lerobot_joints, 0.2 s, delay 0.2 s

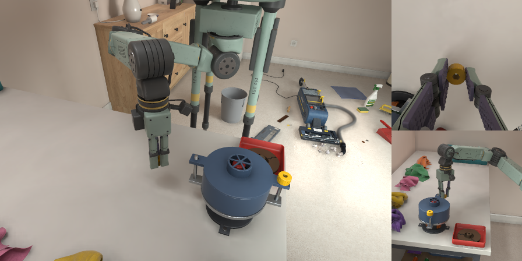R joints 55 103 -78 98 -75 100 -84, 724 -36 89, 0 0 -100, -76 -65 0, 23. Torso joints 513. Base. Camera 1104 176 489, -77 -23 -59, -32 95 4
{"j1.pos": 55.0, "j2.pos": 103.4, "j3.pos": -77.6, "j4.pos": 98.2, "j5.pos": -74.9, "j6.pos": 100.1, "j7.pos": -84.3, "grip.pos": 20, "t1.pos": 513.3, "forward.pos": 0.0, "left.pos": 0.0, "turn_left.pos": 0.0}

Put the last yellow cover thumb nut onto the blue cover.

{"j1.pos": 44.4, "j2.pos": 109.2, "j3.pos": -73.0, "j4.pos": 88.9, "j5.pos": -70.4, "j6.pos": 106.7, "j7.pos": -122.8, "grip.pos": 16, "t1.pos": 514.7, "forward.pos": 0.0, "left.pos": 0.0, "turn_left.pos": 0.0}
